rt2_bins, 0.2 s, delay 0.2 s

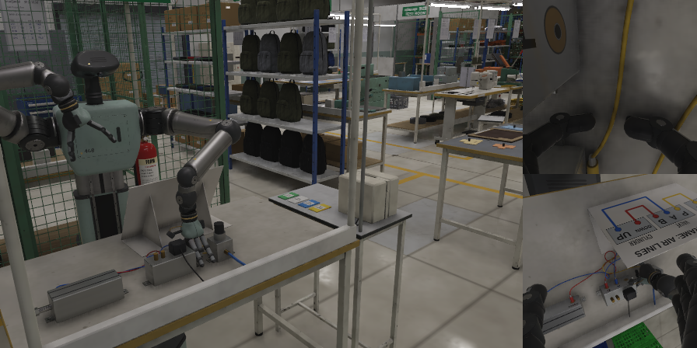R 288 -62 420, 0 35 -94, 0 94 35, 126, tips 0 -75 145, 23 74 147, 0 74 147, -23 74 147. L 489 214 0, 9 3 -100, -99 -10 -9, 25, tips 0 22 127, 23 -103 129, 0 -21 131, -23 -103 129. Base. Camera 1862 -260 754, -84 47 -29, 49 87 -2

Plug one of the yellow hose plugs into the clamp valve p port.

0 128 128 128 128 128 128 0 128 128 128 128 128 128 128 128 128 128 128 128 128 128 128 128 128 128 228 128 127 127 128 128 128 128 131 128 128 128 128 128 128 128
